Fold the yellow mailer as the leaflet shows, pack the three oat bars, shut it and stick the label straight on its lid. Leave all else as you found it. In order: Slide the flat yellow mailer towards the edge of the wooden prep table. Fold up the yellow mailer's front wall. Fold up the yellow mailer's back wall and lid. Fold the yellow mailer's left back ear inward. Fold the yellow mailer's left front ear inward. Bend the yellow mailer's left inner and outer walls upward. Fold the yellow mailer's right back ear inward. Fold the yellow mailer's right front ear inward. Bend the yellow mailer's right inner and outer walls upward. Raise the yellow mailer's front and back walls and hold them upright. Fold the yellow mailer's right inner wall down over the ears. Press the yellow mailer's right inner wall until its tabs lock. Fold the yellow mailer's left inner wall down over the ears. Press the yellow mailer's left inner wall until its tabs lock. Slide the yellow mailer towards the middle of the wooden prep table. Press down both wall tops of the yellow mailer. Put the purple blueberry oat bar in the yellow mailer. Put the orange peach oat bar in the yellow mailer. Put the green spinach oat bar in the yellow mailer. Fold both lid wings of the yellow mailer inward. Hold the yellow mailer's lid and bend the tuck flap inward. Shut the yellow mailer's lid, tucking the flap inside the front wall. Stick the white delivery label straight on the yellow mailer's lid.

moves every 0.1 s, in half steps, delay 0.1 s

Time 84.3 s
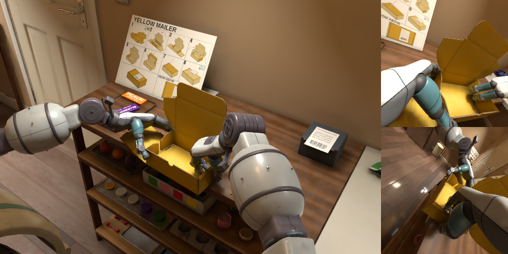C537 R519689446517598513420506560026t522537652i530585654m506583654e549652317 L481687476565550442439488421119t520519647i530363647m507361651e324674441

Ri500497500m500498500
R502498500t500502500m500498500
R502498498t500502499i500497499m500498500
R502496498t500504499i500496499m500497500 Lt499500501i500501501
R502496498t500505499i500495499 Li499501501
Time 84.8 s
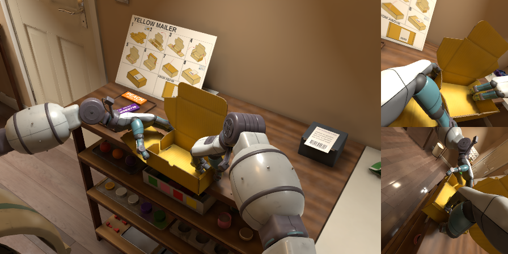C537 R520689446517598513420506560022t522539652i530583654m506581654e549652316 L481687476565550442439488421119t520519647i531363646m507361651e324674441

R502494498m500497499
R502494498t500506499i500496499m500497499
Rt501506498i500495499m500496499 Lt500499500
R502496498t501507498i500495499
Rt501507498i500495499m500496499
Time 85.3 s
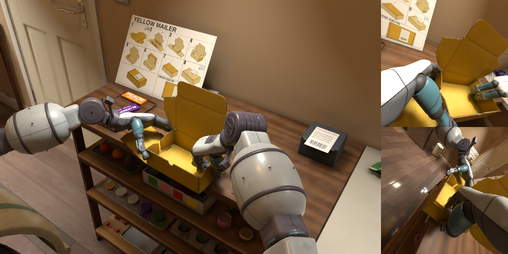C537 R520688445517598513420506560015t522543652i530579653m506578654e549652316 L481687476565550442439488421119t519520648i531363646m507361651e324674441

R502496500t501507498i500495499 Li499502501
Rt501507498i500495499m500496499
R500496500t501508498i500495499
R500498498t501509498i500494499m500496499 Lt500499499i500502501
Rt501510497m500496498
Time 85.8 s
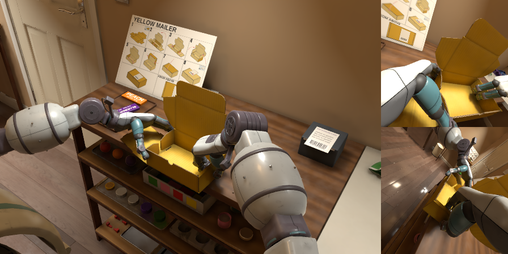C537 R521687445517598513420506560009t522546651i530576653m506575653e549651316 L481687476565550442439488421119t519519647i530363646m507361651e324674441

Rt501511497i500493498m501495498
Rt501511497i499493498m501494498 Lt499500500
Rt501511497i499493498
Rt501512496i499492498
Rt501514495i500491497m500494498 Li500502501
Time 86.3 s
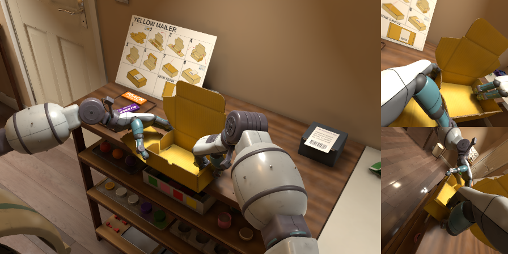C537 R521687445517598513420506560004t522548651i529574653m506573653e549651316 L481687476565550443440488421119t518520646i530363647m507361651e324674441

Rm500493498 Lt500499501
Rt501515495i500491497
R500502500
R502506500i500491497
R502510500 Lt499499500
R500510500 Li501503501
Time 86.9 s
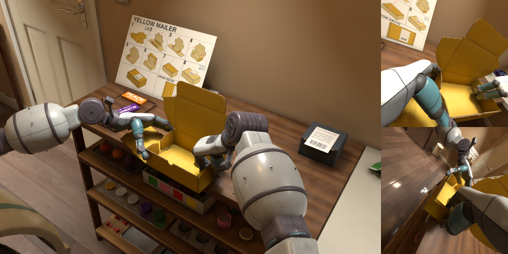C537 R521688445517598513420506560004t522548651i530573653m506572654e549652316 L481687476565550442439488421119t518519647i530363647m507361651e324674441

R500512500t501517494i499489497m500492497
R500514500e500498498
R500516500
R500520498t502519493i500489496
R502524498t502521492i500488496m501492497 Li500503501
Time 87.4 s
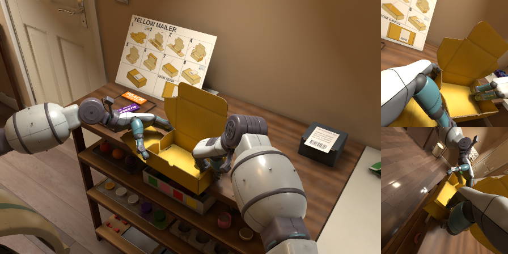C537 R521690445517597514420505560003t521548652i529572654m506572654e549652315 L480687475565550443440488421119t518519647i531363647m507361651e324674441

R502528500t503521492i500488495
Ri500487495
hold
R502528498 Li500502501
hold
hold
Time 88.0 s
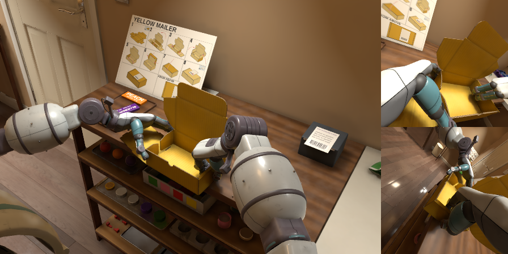C537 R521690445517597515420505560003t522548652i530572653m506571653e549652315 L480687475565550443440488421119t518519647i530363647m507361651e324674441

hold
R502520498
R502512498t502516494i500491497m500494498
R502508500t501506498i500497499m500498499
R502506500t500499500i500500499m500500499 Li500502500
R502504498i500501500m500501500
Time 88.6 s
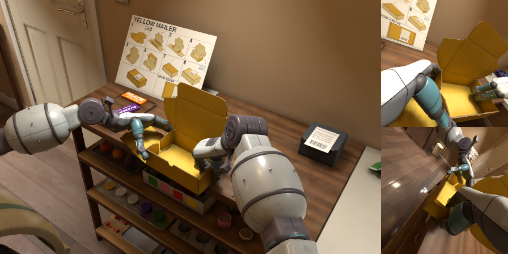C537 R521690445517598514420505560005t522547652i530573653m506572653e549652315 L480687476565550443440488421119t518519647i530364647m507361651e324674441

hold
R500502498502500500500t500499500i500501500m500501500
R500500498507500497500m500501500 Lt499499500
R502494498519502493500t500494500i500505500m500506500
R502488500532504491500t500491501i500509501m500509501
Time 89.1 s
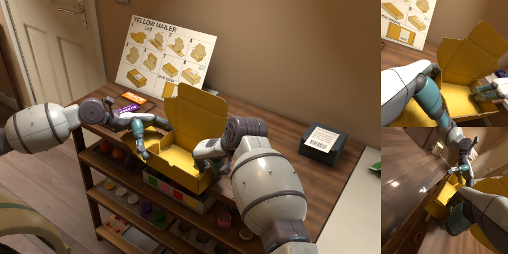C537 R521689445520596520421504561011t522544652i530576653m506575654e549653312 L481687476565550442439488421119t518519647i530364647m507361651e324674441

R502484498542504489500t500491501i500510501
R502484498549504486500t500494501i500505501m500503501 Lt499499501
R503484496551506484500i500500501
R501486496551506486500t500498500i500497500 Li499501501
R500486498551504486500
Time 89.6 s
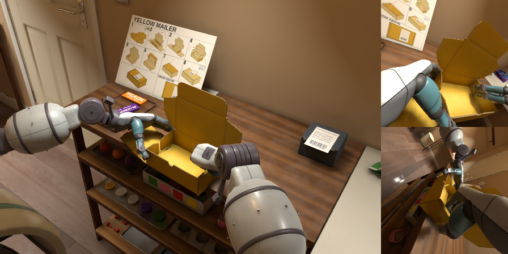C537 R522684446533577556423487563026t521535653i530583655m506582655e547659292 L481687476565550442439488421119t517519648i530363646m507361651e324674441

R500488498551504486500t500502501i500497500m500498500
R498492498545504487500t500504500i500495500m500494500
R500496498536504490500i500495500 Li500502500
R500496500526504492500t500506500i500494500m500494500
R500500500517502495500t500504500i500495500m500494500 Lt499499499
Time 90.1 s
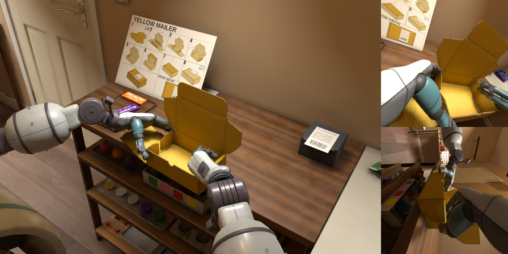C537 R523681447542549577423473559017t522539653i530576655m506576655e539669279 L481687476565550442439488421119t517519648i530363646m507361651e324674441

R500502500t500504500i500495500m500494500 Li501501501
Rt500505500i500494500m500494500
R502502500i500494500m500494500
Rt500505500i500500499m500494500
R500504500t500503500i500501499
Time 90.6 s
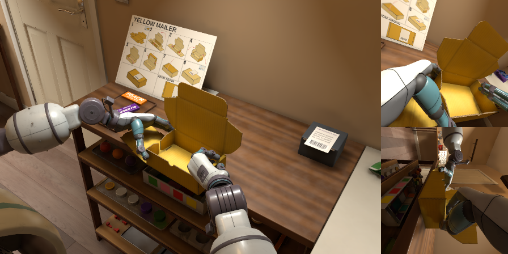C537 R523681447542546578423472558003t522545654i530571655m506566655e538670278 L481687476565550442439488421119t517518647i531363647m507361651e324674441

Rt501509497i500491497m500498498
R500502500t502518493i499484495m500495496 Lt500500501
Rt503524490i499480493m501492494
Rt503517493i499486495m501494496 Li499502500
Rt503517494
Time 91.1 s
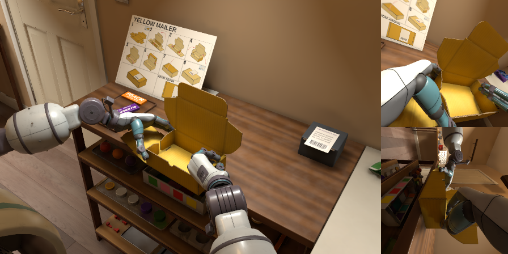C537 R523681447542546578423472558001t521547653i529569655m506566654e538670278 L481687476565550442439488421119t517519647i530364647m507361651e324674441

R500502500m500494497
R502506500
R502508500t503518494i500486495
R502512498t504521492i500484494m501493496 Lt501499500
R502518498t505523491i500483493m501492496
R502524498t505524491i499482493m501491496
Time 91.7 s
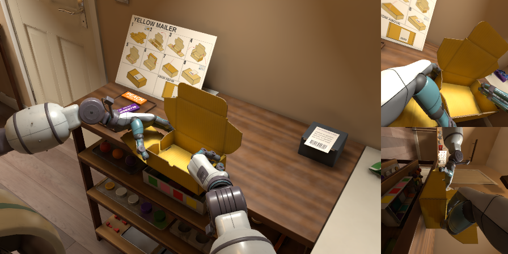C537 R523681447542545579423472557001t520547652i530569655m506567654e538670278 L480687475565550442439488421119t517519647i530364646m507361651e324674441

R502528498498500500500
R502534498t505524491 Li500501501
R504538499 Lt500500499
R504542499
R504546501494502501500
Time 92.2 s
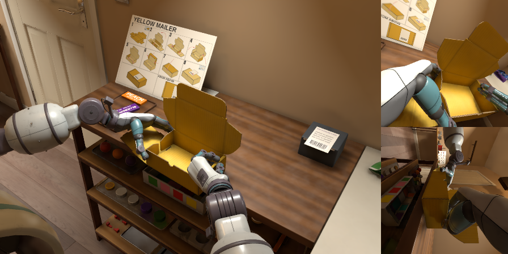C537 R523682446542542580423471556000t517549652i530570655m506569655e537670277 L480686475565550442439488421119t518519647i530363647m507361651e324674441

R504548501 Lt501500500
R504550501 Lt502501501
hold
Li501501500
Lm500501500
R506548501
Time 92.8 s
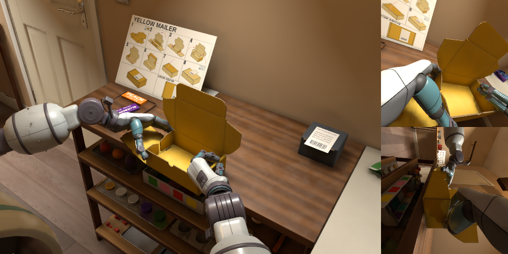C537 R523682446543541581423470556000t516550651i530571655m505569655e536672277 L480686475565550442439488421119t519520647i531363647m507361651e324674441

hold
R506546501 Lt500501499i500500499m500500499
R506538501 Lt501505497i500492495m500494495
R504526501 Lt502510495i500486490m499494493
R504514501 Lt503509496i499485491m499490492
R504506501 L501502504t499506497i499492496m499494496
R504504501 L497496506t500503498i499498500m499497498
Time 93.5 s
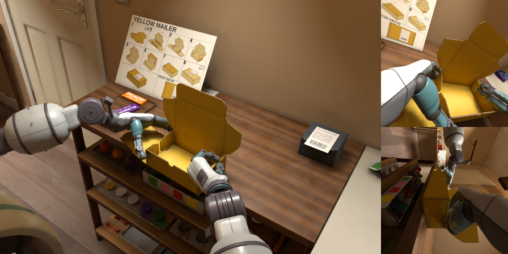C537 R523682446543543579423471557000t517549652i530571655m506569655e537671277 L480687475565550442439488421119t522529643i530349637m506353643e324674441

R504506501 L490488511i500501502
L479478519i500502502m500501500
L466470525t500498501i500500501m500502502
L453466527500502500500t500494504i500503503m500505504
L443468527502504498500t500491505i500507505m500508506
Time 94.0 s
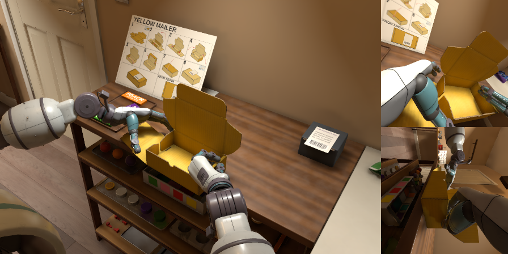C537 R523682446543544579423472557000t518549652i530570655m506569655e537670277 L474681480565550443439488421119t521530642i530349639m506353643e319670442

L429476523505506497500t500490506i500510507m500510507
L418482519507508497500t500494504i500511508m500511507
L406492515509510497500i500511508m500511506
L402498515509510495500t500499501i500512507m500511504
L410506516507510495500t500497502i500512506m500511502
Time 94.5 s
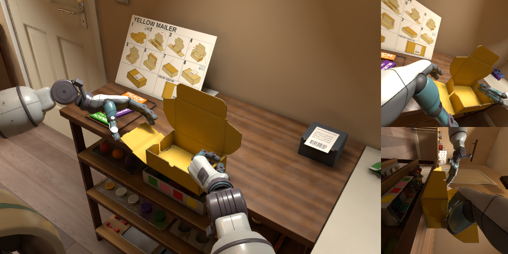C537 R523682446543544579423472557000t518549652i530570655m506568655e538670277 L453676485562552442434495425119t521520649i530363650m506368653e301662438

L424512518505510497500t500494503i500511503m500511500
L446520518502508498500t500491504i500511502m500511500
L467524519502504498500t500489503i500509500m500511500
L485528518t500488502i500509500m500511500
L497532518t500489501i500509500m500511500
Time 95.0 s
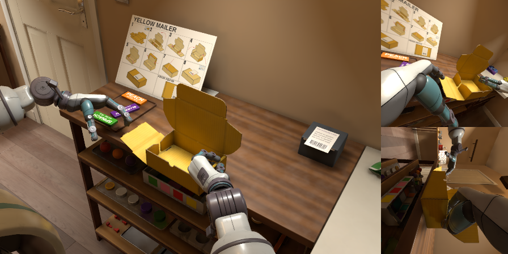C537 R523682446543544579423472557000t518549652i530570655m506568655e537670277 L437679490561553440430500429107t521510653i530381655m506385654e296663434

L503530517t500490500i500510500m500511500
L504528515i500510500m500511500
L506526511t500496498i500511500m500511500
L509522509t500494500i500511500m500511500
L509520508t500491500i500511500m500511500
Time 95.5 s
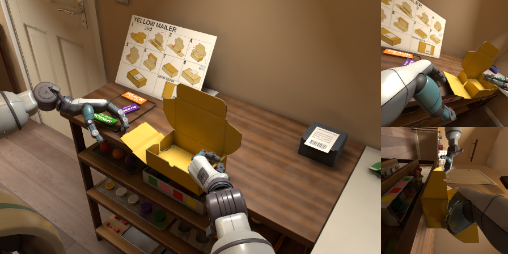C537 R523682446543544579423472557000t518549652i530570655m506568655e537670277 L438686493560553440430500429077t521497653i530397655m506403654e300666434

Rt505523491m500490495 L509518506t500490500i500511500m500511500
L506512503t500489500i500511500m500511500
Lt500489500i500511500m500511500
Lt500488500i500511500m500511500
Lt500488500i500511500m500505500
